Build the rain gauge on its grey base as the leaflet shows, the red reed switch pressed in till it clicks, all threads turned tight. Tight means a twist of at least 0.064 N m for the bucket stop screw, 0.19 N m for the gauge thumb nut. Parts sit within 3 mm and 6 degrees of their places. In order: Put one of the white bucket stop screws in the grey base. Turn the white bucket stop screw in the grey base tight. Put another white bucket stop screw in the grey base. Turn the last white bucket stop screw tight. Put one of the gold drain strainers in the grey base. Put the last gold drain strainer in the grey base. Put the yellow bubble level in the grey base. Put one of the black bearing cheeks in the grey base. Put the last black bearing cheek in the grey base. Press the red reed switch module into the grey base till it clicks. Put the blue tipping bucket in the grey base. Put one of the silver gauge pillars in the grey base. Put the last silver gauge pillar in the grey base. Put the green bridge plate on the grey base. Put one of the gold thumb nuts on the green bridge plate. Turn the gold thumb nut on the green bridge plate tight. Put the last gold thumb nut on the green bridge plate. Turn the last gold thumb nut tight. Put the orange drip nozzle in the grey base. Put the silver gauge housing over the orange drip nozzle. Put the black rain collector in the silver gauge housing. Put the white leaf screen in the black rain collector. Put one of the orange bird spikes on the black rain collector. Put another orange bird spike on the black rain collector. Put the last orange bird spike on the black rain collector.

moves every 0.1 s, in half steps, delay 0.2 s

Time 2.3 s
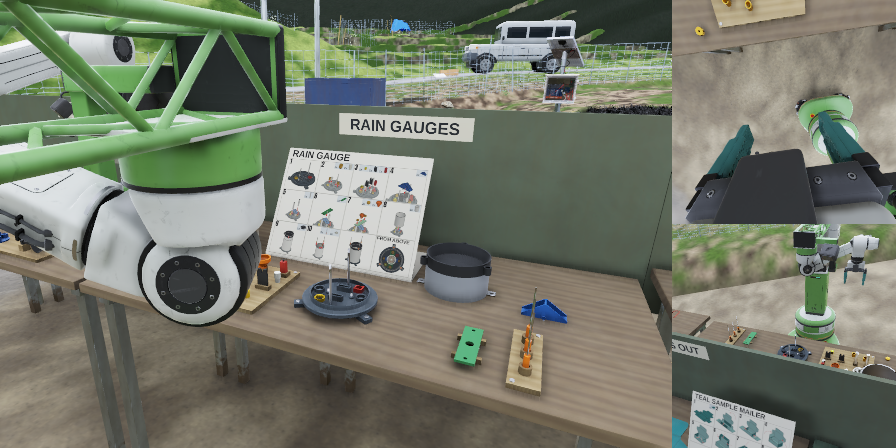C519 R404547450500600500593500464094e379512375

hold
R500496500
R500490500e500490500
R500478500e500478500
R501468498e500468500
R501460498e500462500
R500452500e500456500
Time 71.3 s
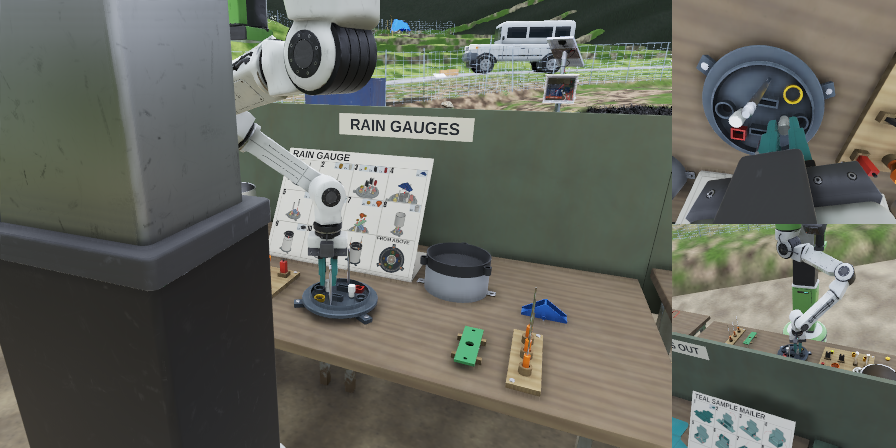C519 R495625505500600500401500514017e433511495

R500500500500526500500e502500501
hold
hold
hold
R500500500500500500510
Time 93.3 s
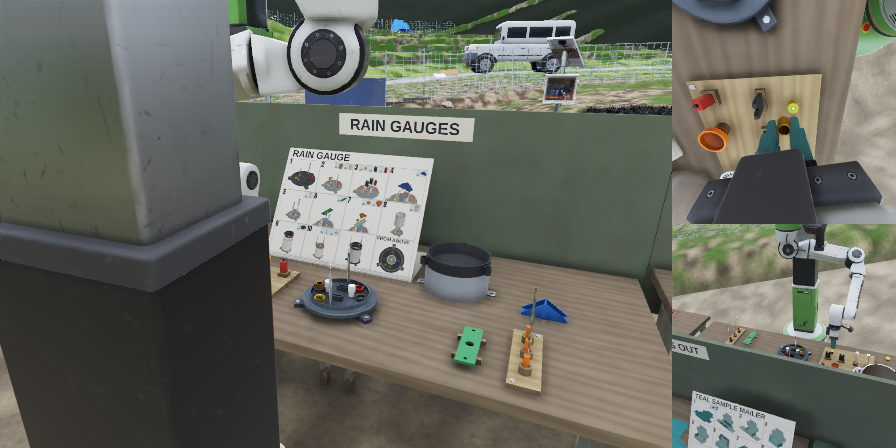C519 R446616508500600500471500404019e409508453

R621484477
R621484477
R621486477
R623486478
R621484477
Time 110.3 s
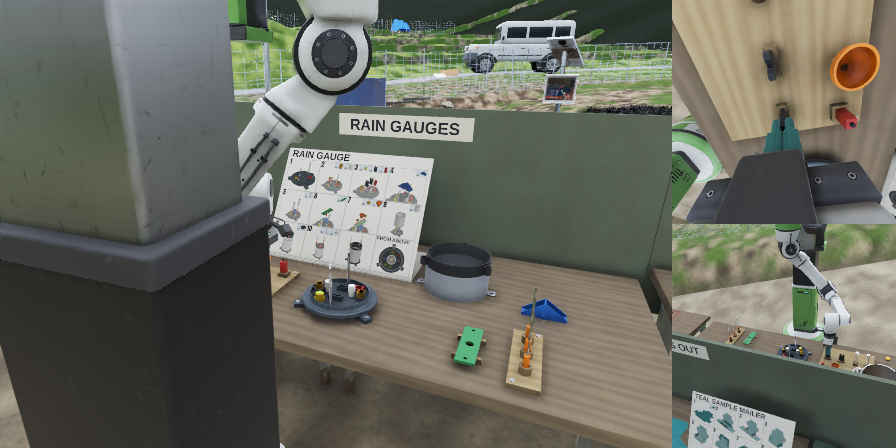C519 R451624516500600500541500591005e439563434

R521452497
R547462493e500500504
R572476487e511510505
R598484484e522518510
R615484481e511508523
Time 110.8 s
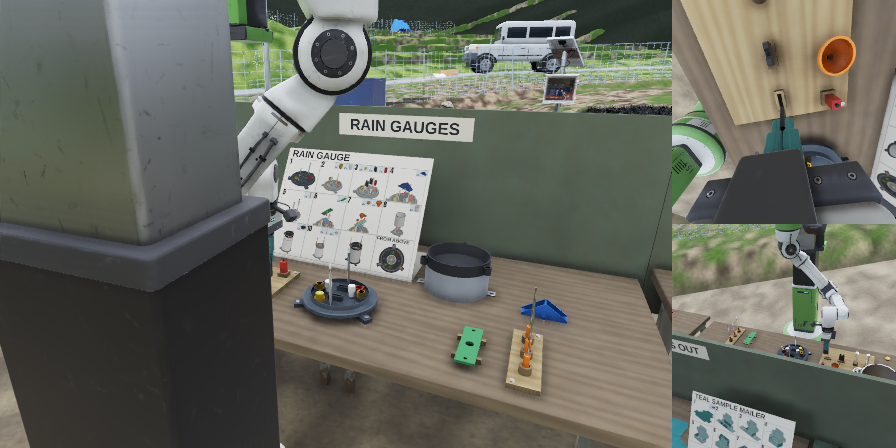C519 R456614515500600500541500591005e438562435

R622484480e494490541
R620484479e483480560
R613484480e490480568
R599488482e496480571
R575500486e500484557
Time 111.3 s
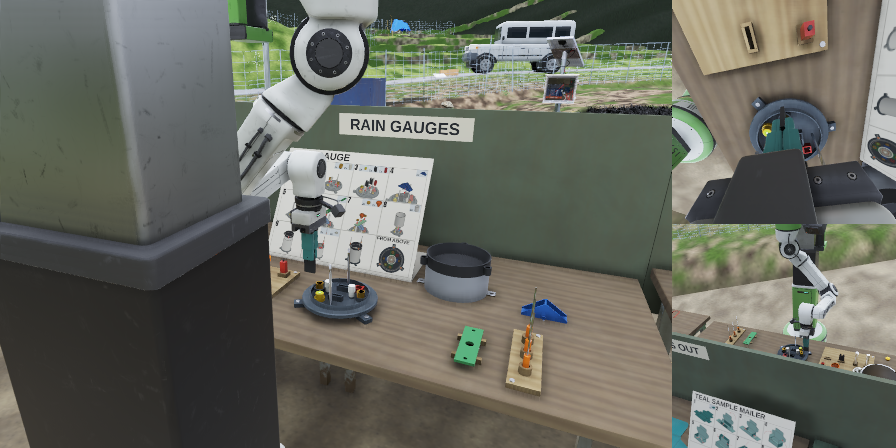C519 R486610510499600500541500591005e438562444

R553514491e509498533
R529526496e511508510
R514532498
R503528499
R500520500
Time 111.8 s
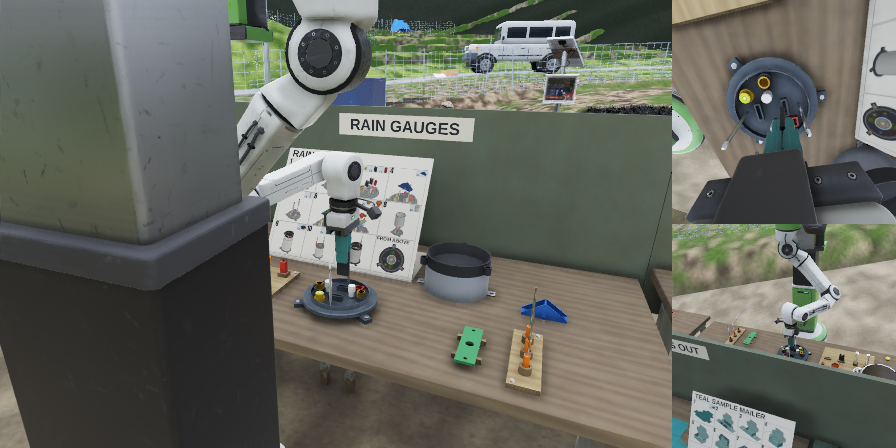C519 R505611507500600500541500591005e440560456

R500512500
R500506500
hold
hold
R500500500
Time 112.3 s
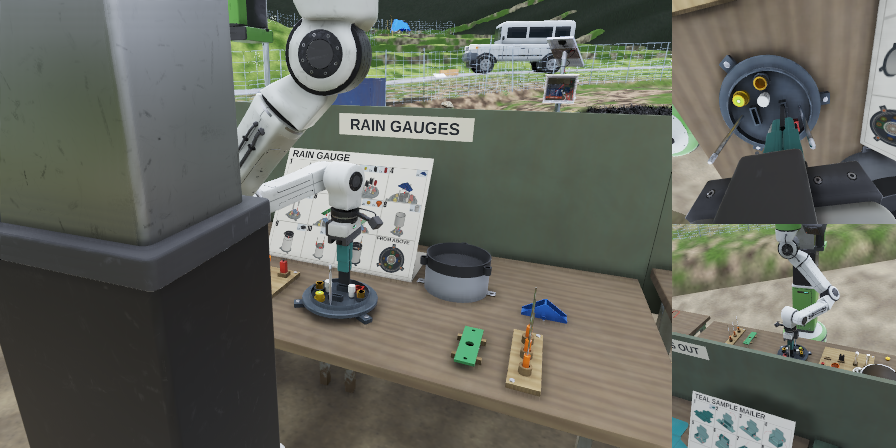C519 R505616507500600500541500591005e441561455

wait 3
R500502500
R500506500
R500510500
R500510500
R500508500
R500508500
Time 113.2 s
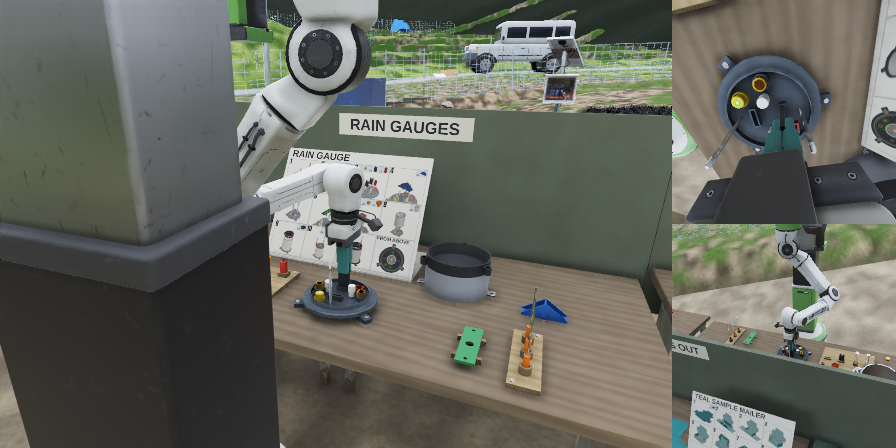C519 R505618507500600500541500591005e441562455

R500508500
R500508500
R500508500
R500508500
hold
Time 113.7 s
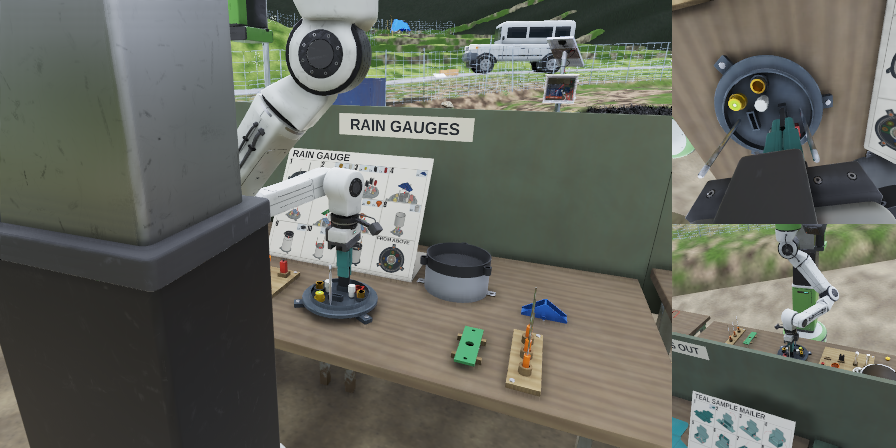C519 R505620507500600500541500591005e441562454

hold
R500502500500500500510
R500502500500500500508
hold
hold
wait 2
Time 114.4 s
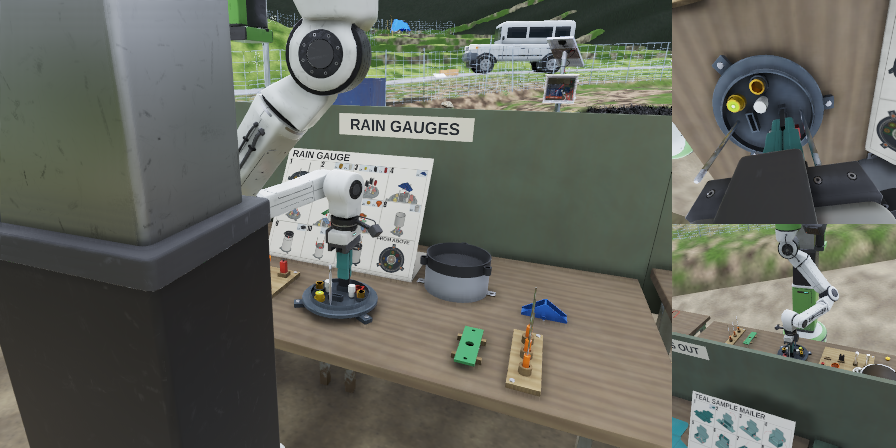C519 R505621507500600500541500591010e441562454

R498496499
R498484499
R500468500
R500450500
R493438501500500500507
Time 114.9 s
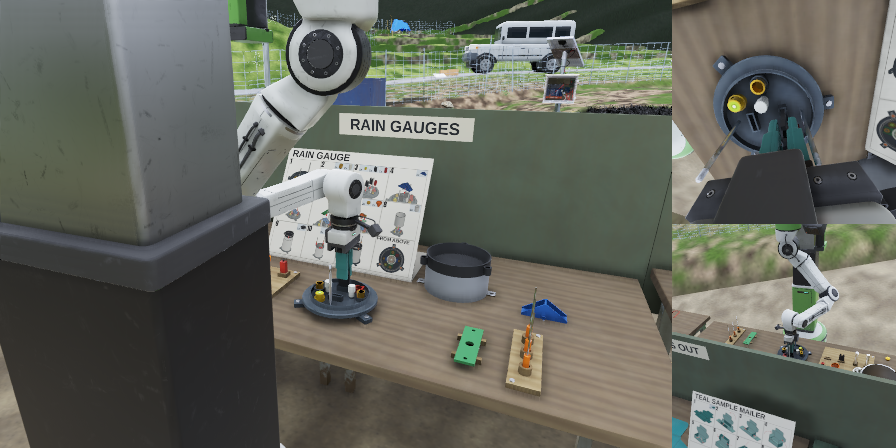C519 R505620507500600500541500591013e441562454

R478446505
R458464509
R431480516
R410490522e454462472
R392496527e452458466
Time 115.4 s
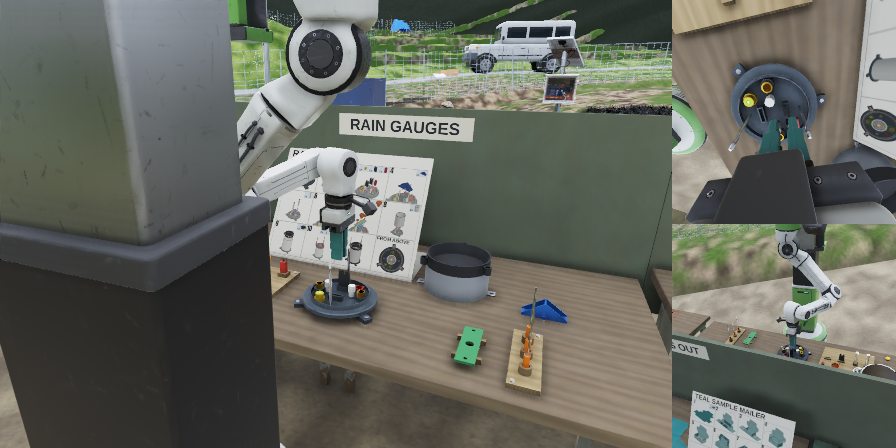C519 R500607508500600500541500591019e437559455

R381496528e455460464
R376496529e461462466
R376494529e464462472
R378494529e470464479
R380494530e475468486
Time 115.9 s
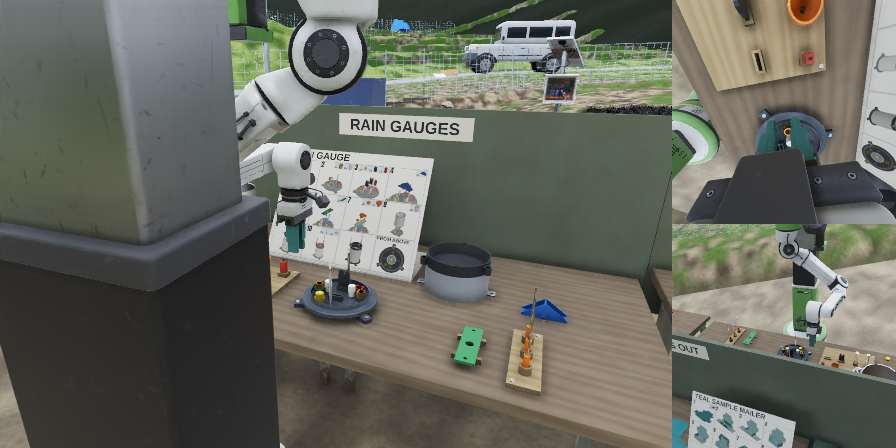C519 R471606515500600500541500591020e426548446

R391496526e481472493
R404498521e484476497
R426504516
R448514513
R472534509
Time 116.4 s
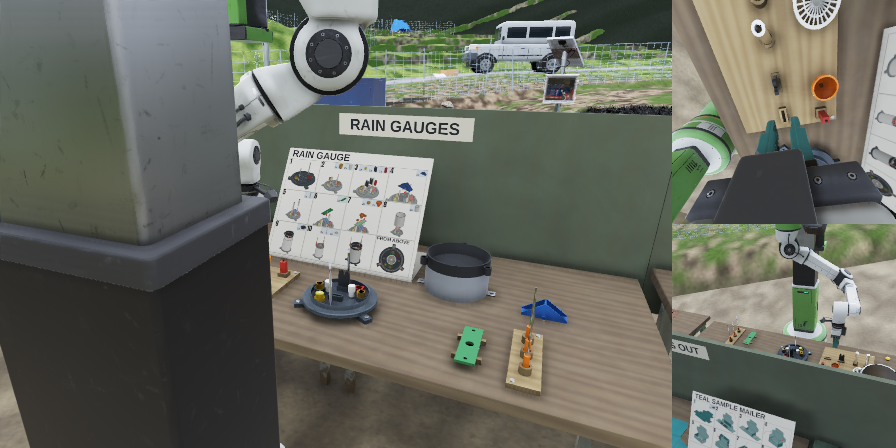C519 R441605522500600500541500591020e419540443

R489548504
R498544499
R501532498
R500518500
hold
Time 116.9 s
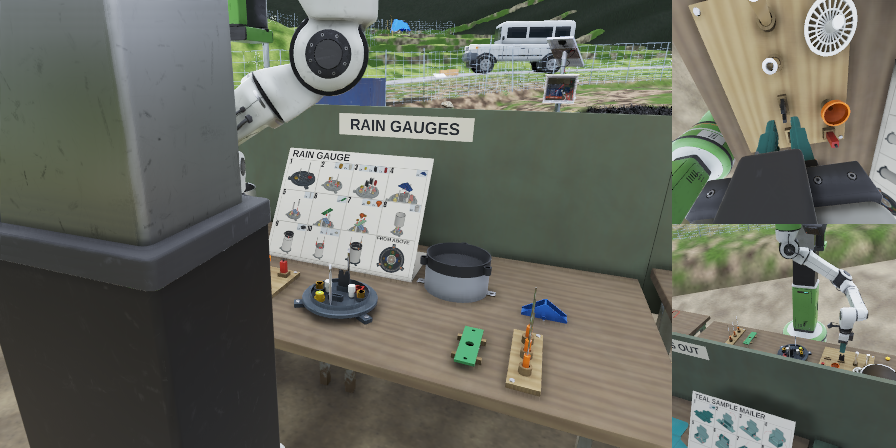C519 R433613524500600500541500591020e421542444

R500500500
hold
hold
R500516500
R500534500e507508503
R501540498
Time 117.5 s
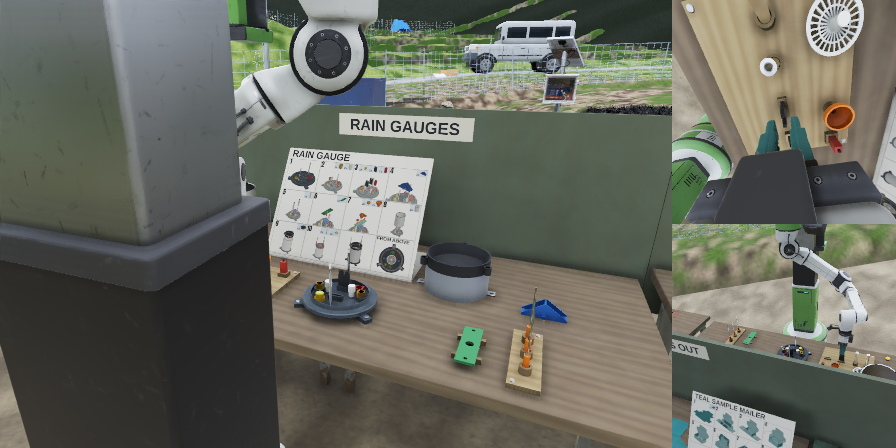C519 R433616524500600500541500591020e422544444

R501534498500500500480
R500520500
hold
hold
hold
